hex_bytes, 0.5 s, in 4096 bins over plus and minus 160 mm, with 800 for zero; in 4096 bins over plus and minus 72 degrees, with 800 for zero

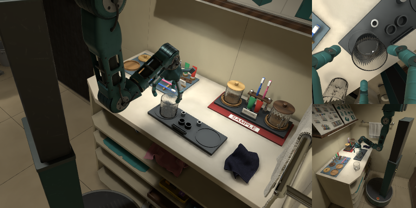R 114 695 931, 1 100 0, -39 0 -92, 104, tips 0 -60 152, 52 30 152, -52 30 152. Base. Camera 821, 5 63 77, 100 -8 0

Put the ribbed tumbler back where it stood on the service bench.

85983983E7FC7EC7F14D8800800800800800800800800800800800800
